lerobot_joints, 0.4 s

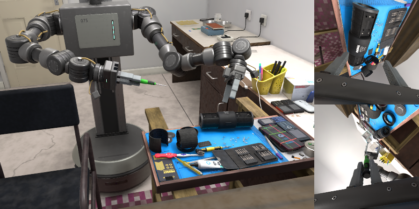R joints 87 11 -94 66 -10 23 -156, 684 133 230, 18 96 -23, -53 -10 -84, 16. L joints 62 10 45 67 16 -111 -154, 694 489 125, 51 -42 -75, 80 -8 59, 86. Torso joints 572. Camera 1620 47 611, -88 15 -46, 18 98 -3
{"right_j1.pos": 87.2, "right_j2.pos": 10.7, "right_j3.pos": -93.6, "right_j4.pos": 65.9, "right_j5.pos": -9.7, "right_j6.pos": 23.4, "right_j7.pos": -156.4, "right_grip.pos": 14, "left_j1.pos": 61.5, "left_j2.pos": 10.1, "left_j3.pos": 44.7, "left_j4.pos": 66.7, "left_j5.pos": 16.0, "left_j6.pos": -110.8, "left_j7.pos": -153.6, "left_grip.pos": 79, "t1.pos": 572.1}

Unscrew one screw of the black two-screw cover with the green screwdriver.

{"right_j1.pos": 87.1, "right_j2.pos": 10.8, "right_j3.pos": -93.6, "right_j4.pos": 65.9, "right_j5.pos": -9.7, "right_j6.pos": 23.4, "right_j7.pos": -156.4, "right_grip.pos": 0, "left_j1.pos": 62.8, "left_j2.pos": 14.8, "left_j3.pos": 46.5, "left_j4.pos": 53.3, "left_j5.pos": 12.8, "left_j6.pos": -106.5, "left_j7.pos": -154.8, "left_grip.pos": 79, "t1.pos": 572.1}
